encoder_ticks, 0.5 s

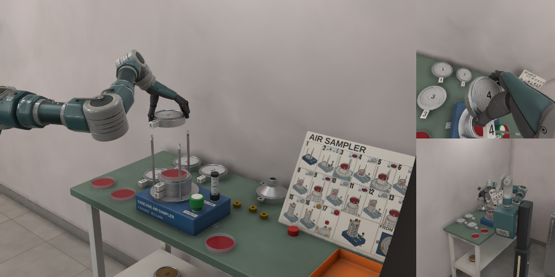R joints 108 84 -94 116 -117 85 -116, 490 -393 287, 2 -1 -100, 85 -53 3, 96, tips 15 -2 125, 21 116 116, 4 116 119, -13 113 118, -28 111 97. Torso joints 656. Base. Camera -683 -1332 772, 78 51 -35, 55 -84 -1
3278,3000,981,3373,721,3010,726,96,15,-2,125,21,116,116,4,116,119,-13,113,118,-28,111,97,656,0,0,2048

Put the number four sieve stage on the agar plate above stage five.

3329,3173,985,3409,747,3013,590,88,14,21,127,20,106,120,5,104,122,-12,111,119,-28,111,97,656,0,0,2048
